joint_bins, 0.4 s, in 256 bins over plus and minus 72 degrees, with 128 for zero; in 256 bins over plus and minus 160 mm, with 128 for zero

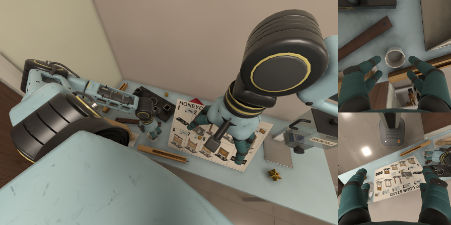R joints 103 10 -78 114 107 -97 16, 282 43 1294, 0 0 -100, 0 100 0, 112, tips 19 -66 131, 19 66 131, -19 66 131, -19 -66 131. L joints 8 79 -56 123 51 -60 143, 276 322 942, -1 0 -100, 6 -100 0, 56, tips 19 36 131, 19 -36 131, -19 -36 131, -19 36 131. Torso joints 915. Base. Camera 107 48 1602, 42 35 -84, 65 -76 0

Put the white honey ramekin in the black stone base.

128 128 128 128 128 128 128 255 128 128 128 128 128 128 128 128 128 128 128 128 128 128 128 128 128 128 128 128 128 128 128 128 128 128 128 128 128 128 128 128 128 128 128 128
